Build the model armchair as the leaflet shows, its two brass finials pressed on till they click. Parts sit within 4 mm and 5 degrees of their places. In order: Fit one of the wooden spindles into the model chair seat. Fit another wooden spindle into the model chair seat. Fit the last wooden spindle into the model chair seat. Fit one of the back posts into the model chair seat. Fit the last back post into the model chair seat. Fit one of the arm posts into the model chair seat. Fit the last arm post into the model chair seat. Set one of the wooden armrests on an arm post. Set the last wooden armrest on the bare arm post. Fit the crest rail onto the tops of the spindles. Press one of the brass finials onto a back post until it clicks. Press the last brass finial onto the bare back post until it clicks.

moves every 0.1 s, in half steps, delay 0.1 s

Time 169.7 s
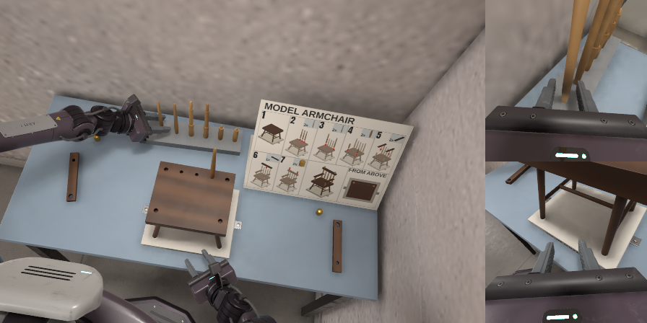C563 R496780311457558570585500552040e582701227 L470782414575556534541500409034e373699344

hold
hold
hold
hold
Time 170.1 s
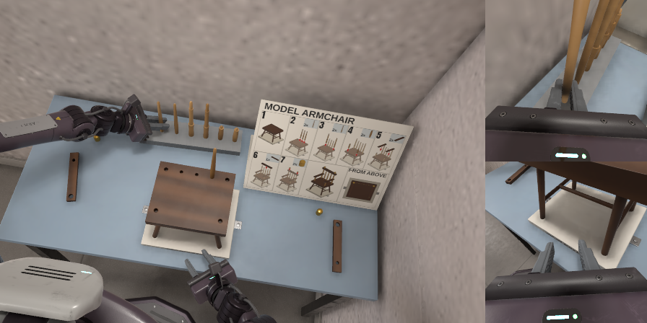C563 R496780311457558570585500552040e582701227 L470782414575557534541500409012e373699344

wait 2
L499474497
L500450491
L502436469500502500500
L502434444500506500500
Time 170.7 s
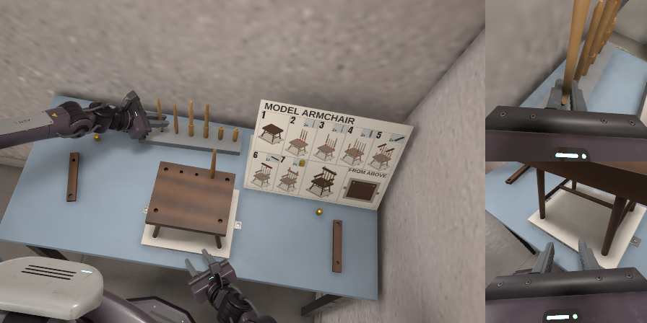C563 R496780311457558570585500552040e582701227 L470775412575557534541500409012e371697344

L510428430500508500500
L522426425500508500500
L534424427499510502500
L546424432499510502500e496470500
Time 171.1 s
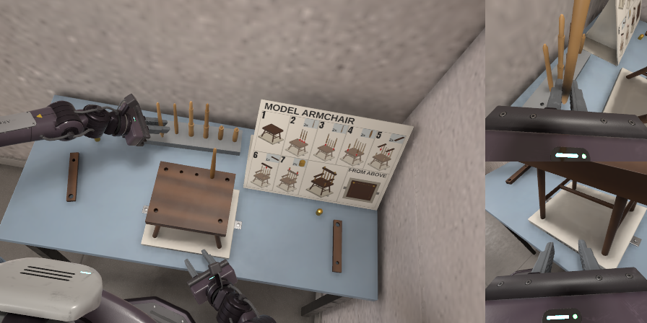C563 R496780311457558570585500552040e582701227 L473760397577557530536500407012e362690339

L554428434500510500500e508472507
L559434432500510500500
L562442427498510499500
L562452423500510500500
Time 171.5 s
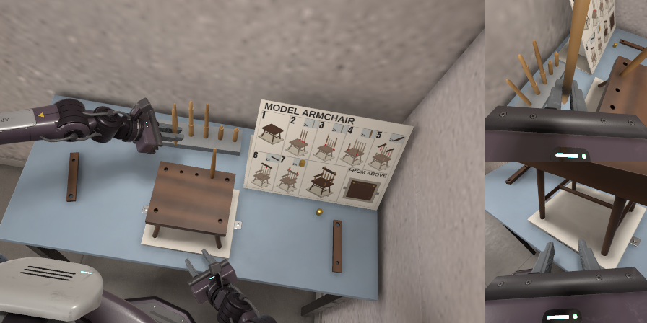C563 R496780311457558570585500552040e582701227 L485744383579557524529500404012e362685339

L558470418500510500500
L550484416500510500500
L534496427500508500500
L521502447e516498509
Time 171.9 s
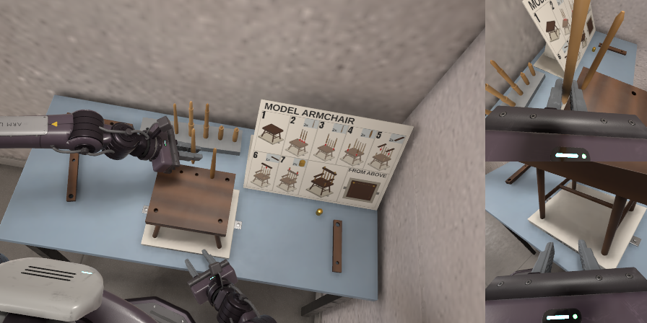C563 R497780311457558570585500552040e582701227 L497739365580557518522500402012e368683343

L509504473498502499500e510498506
Le507500504
L499500497
hold
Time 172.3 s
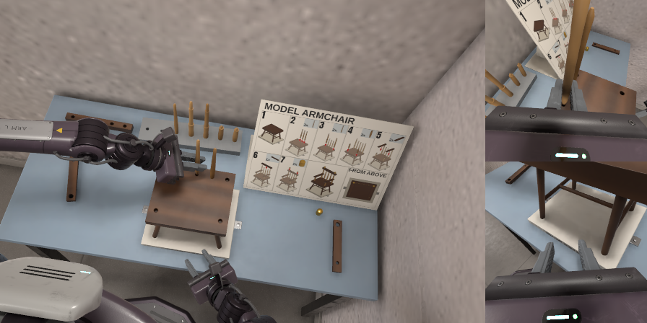C563 R497780311457558570585500552040e582701228 L499740360580557517521500402012e370683344

L498498499
L498506499502500501500
L498516499
L498520499
L498520499
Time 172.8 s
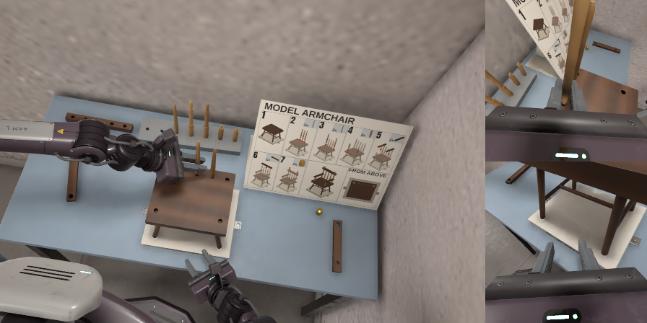C563 R496780311457558570585500552040e582701228 L499742360580557517521500402012e370683344

L497520498
L498518499
L498508499
hold
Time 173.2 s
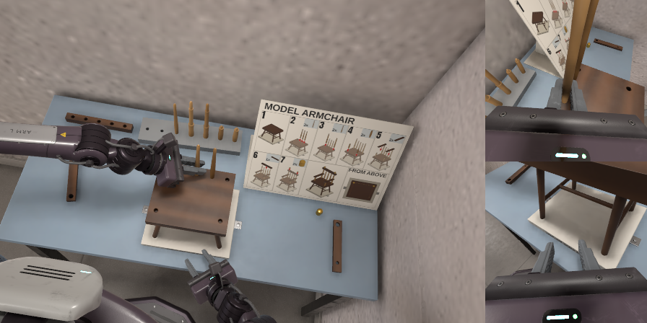C563 R497780311457558570585500552040e582701228 L499746360580557517521500402012e371685345

hold
L499500497500500500515
hold
hold
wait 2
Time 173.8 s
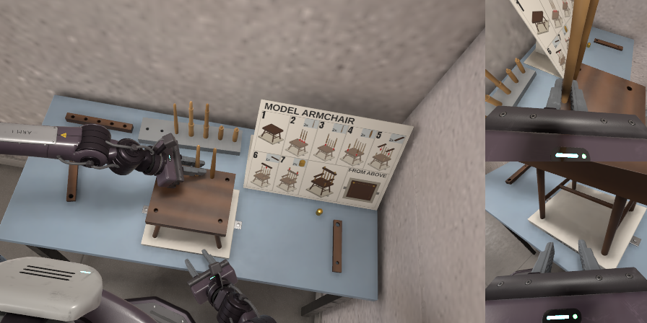C563 R496780311457558570585500552040e582701228 L499746360580557517521500402020e371685345

L498498499
L486494497
L465488492
L444480498500498500507
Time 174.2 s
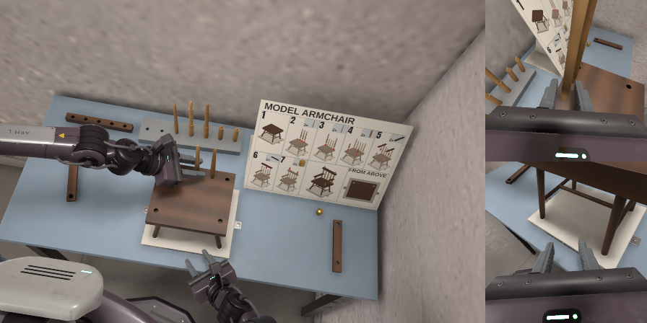C563 R497780311457558570585500552040e582701228 L497746360580557517521500402027e369685344

L427476516500496500500
L424488540500492500500
L436510565500490500500
L451532578500488500500
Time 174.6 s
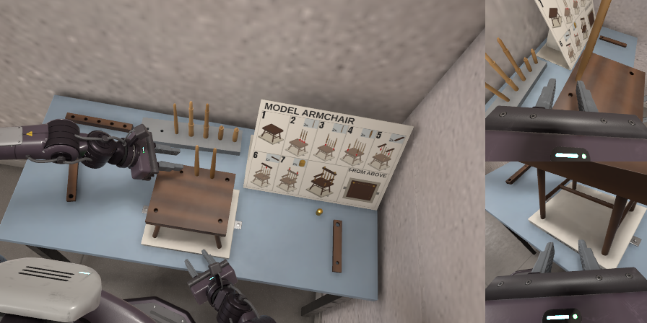C563 R496780311457558570585500552040e582701228 L484742364579557520524500403034e357685335

L463546582500488500500e501504503
L471554580500490500500
L477558577503492499500
L482564572503492499500
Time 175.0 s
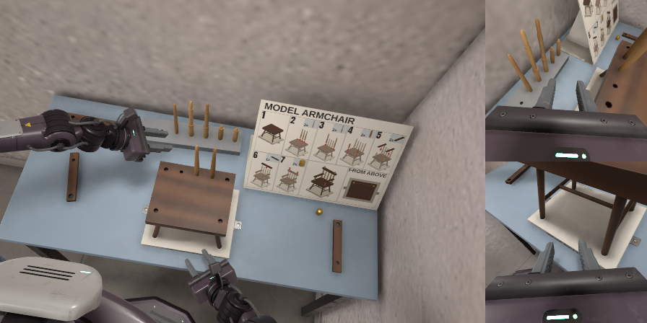C563 R496780311457558570585500552040e582701228 L474754384577557527533500405034e356686334

L483568571500490500500
L487568568500492500500
L489566565500492500500
L491558552
